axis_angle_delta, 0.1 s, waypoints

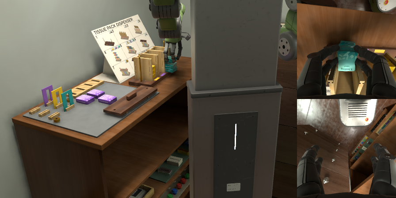R 261 -143 150, 0 0 -100, 0 100 0, 126, tips 18 -74 147, 18 74 147, -18 74 147, -18 -74 147. L 621 129 95, 4 8 -100, -87 50 1, 33, tips 18 25 146, 18 -24 146, -18 -26 147, -18 27 147. Base. Camera -1165 267 672, 91 0 -41, -3 -100 -7

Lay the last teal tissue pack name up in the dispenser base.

right position: -0.1 0.0 0.0
left position: 0.0 0.0 -1.0; rotation: -0.28 -0.95 -0.16 0.4; gripper: 3.1; thumb: 0.0 0.0 0.0; index: 0.0 0.1 0.0; middle: 0.0 0.3 -0.1; ring: 0.0 -0.3 -0.1
base: 0.0 0.0 0.0
